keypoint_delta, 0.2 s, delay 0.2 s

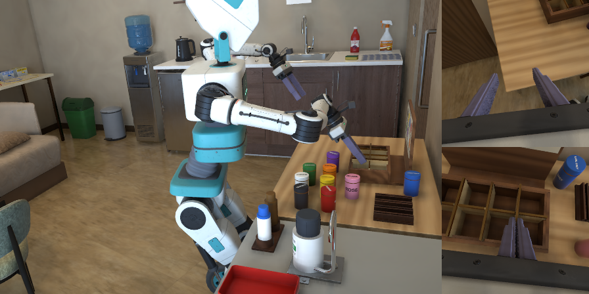R 478 596 1353, 54 82 -21, -36 0 -93, 3. L 338 449 1817, 51 82 -26, -46 0 -89, 70. Base. Camera 1459, -3 35 94, 100 8 0

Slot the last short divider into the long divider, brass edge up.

R500508501507500517493499479 L500500500 B500500500
